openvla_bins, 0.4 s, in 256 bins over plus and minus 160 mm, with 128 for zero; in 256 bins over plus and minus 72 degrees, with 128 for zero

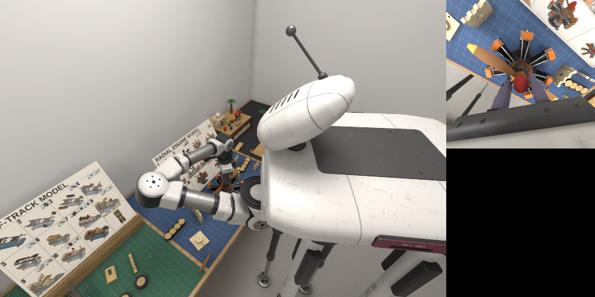R 13 143 1071, 5 75 65, -21 -63 75, 39. Base. Camera 965, -3 -76 -65

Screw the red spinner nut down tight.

128 128 128 127 112 113 89 128 128 128
